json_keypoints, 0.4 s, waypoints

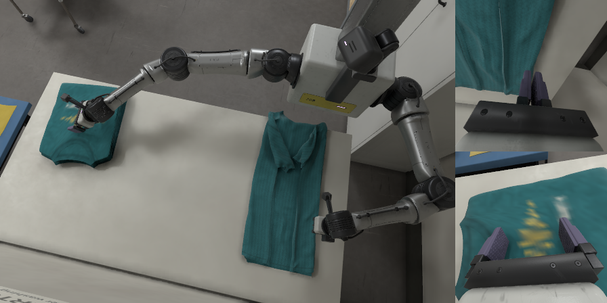R 374 -963 77, 11 -79 -60, -99 -14 0, 92. L 564 59 102, 0 0 -100, -8 100 0, 6. Base. Camera 733 -280 1138, -33 -5 -94, -25 97 3
{"right": {"points": [360.7, -868.0, 149.7, 429.7, -954.8, 77.1, 318.5, -970.5, 77.1]}, "left": {"points": [564.1, 59.1, 221.6, 562.7, 71.3, 101.6, 564.6, 45.8, 101.6]}, "base": [0.0, 0.0, 0.000]}

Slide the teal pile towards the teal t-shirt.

{"right": {"points": [359.4, -860.8, 143.6, 428.2, -947.0, 70.2, 317.0, -962.6, 70.2]}, "left": {"points": [563.3, 61.4, 221.4, 561.7, 75.0, 101.4, 563.8, 47.3, 101.4]}}
